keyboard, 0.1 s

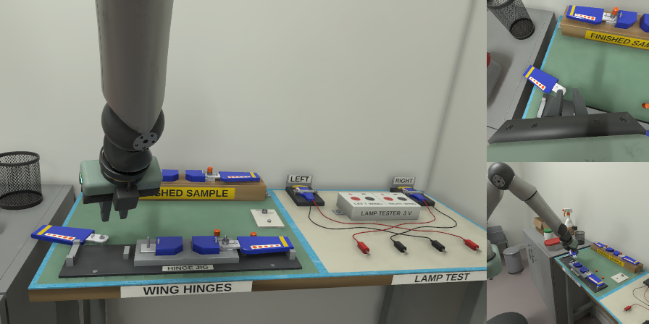R -193 292 580, -28 83 49, 87 0 50, 18. Base. Camera 356, 3 30 95, 100 -9 0

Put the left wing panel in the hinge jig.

> a6 w1 q7
